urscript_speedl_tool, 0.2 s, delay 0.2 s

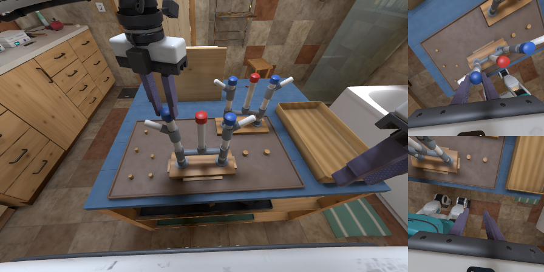R 282 241 104, 0 100 0, 100 0 5, 45. L -100 238 285, 0 100 0, 96 0 -29, 34. Base. Head -2 50. Camera 545, 0 77 64, 100 0 0

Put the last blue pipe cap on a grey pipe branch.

speedl(in_tool([0.000, 0.000, 0.000, 0.00, 0.00, 0.00]), a=5) # right
rq_move(166) # right
speedl(in_tool([0.000, 0.000, 0.029, 0.00, 0.00, 0.00]), a=5) # left
rq_move(207) # left
set_base([0.000, 0.000, 0.00])
set_head([0.00, 0.00])
